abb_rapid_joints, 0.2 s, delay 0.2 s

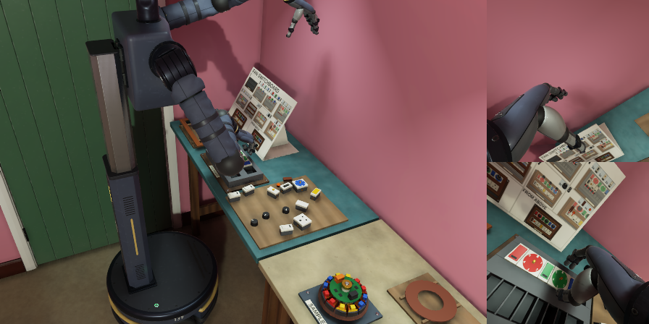R joints 22 30 -75 114 -7 -81 77, 381 -57 880, 0 0 -100, 100 2 0, 49, tips 15 15 124, 23 79 126, 7 79 125, -10 40 66, -21 39 60. L joints 103 1 -69 68 60 -98 61, 607 -65 1371, 0 0 -100, -100 0 0, 96, tips 15 12 123, 21 -106 124, 4 -106 125, -13 -107 122, -28 -104 102. Torso joints 860. Base. Camera -242 -1384 1853, 35 74 -57, 91 -41 3
T_ROB_R: MoveAbsJ [22.5,29.7,-74.8,113.9,-6.7,-81.0,76.9], vmax, fine, tool0;
T_ROB_R: g_MoveTo 49.4;
T_ROB_R: Set_thumb [14.8,14.7,124.2];
T_ROB_R: Set_index [23.4,79.4,125.7];
T_ROB_R: Set_middle [6.6,78.8,125.2];
T_ROB_R: Set_ring [-10.2,40.1,66.0];
T_ROB_R: Set_little [-21.0,39.0,59.9];
T_ROB_L: MoveAbsJ [102.7,0.8,-69.4,68.4,59.7,-98.2,60.9], vmax, fine, tool0;
T_ROB_L: g_MoveTo 96.0;
T_ROB_L: Set_thumb [15.1,12.0,123.1];
T_ROB_L: Set_index [21.1,-105.7,124.2];
T_ROB_L: Set_middle [4.0,-106.2,125.3];
T_ROB_L: Set_ring [-12.5,-106.9,121.5];
T_ROB_L: Set_little [-28.1,-104.4,102.2];
Set_torso [860.2];
Set_base [0.0,0.0,0.0];

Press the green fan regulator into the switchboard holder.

T_ROB_R: MoveAbsJ [22.3,29.6,-74.9,113.7,-6.9,-80.9,77.0], vmax, fine, tool0;
T_ROB_R: g_MoveTo 32.9;
T_ROB_R: Set_thumb [15.8,26.4,123.2];
T_ROB_R: Set_index [23.4,72.7,124.7];
T_ROB_R: Set_middle [6.6,73.1,124.2];
T_ROB_R: Set_ring [-10.3,40.3,65.2];
T_ROB_R: Set_little [-21.0,39.0,58.9];
Set_base [0.1,0.0,0.0];
